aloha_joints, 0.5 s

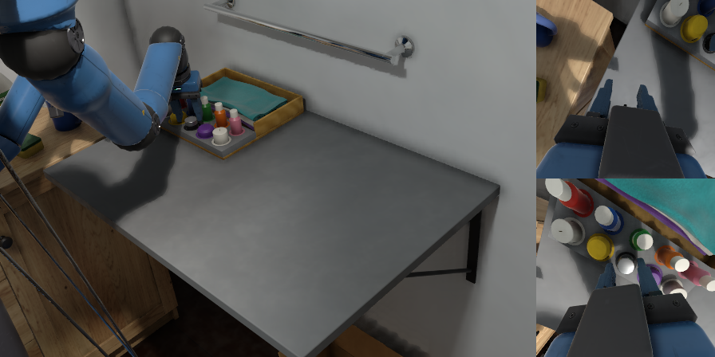R joints -36 34 67 0 -88 0, 574 139 63, 19 14 -97, 58 -82 0, 41. L joints 13 -12 132 0 -99 0, 410 290 92, 36 8 -93, 22 -98 0, 46. Torso joints 687. Base. Camera -323 -1035 846, 57 59 -57, 65 -75 -12
[0.219, -0.202, 2.311, -0.002, -1.728, 0.003, 0.48, -0.621, 0.600, 1.172, 0.004, -1.528, 0.004, 0.43, 0.687, 0.000, 0.000, 0.000]

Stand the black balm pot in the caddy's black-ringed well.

[0.218, -0.203, 2.313, -0.003, -1.728, 0.004, 0.48, -0.618, 0.490, 1.550, -0.002, -1.774, 0.000, 0.54, 0.687, 0.000, 0.000, 0.000]
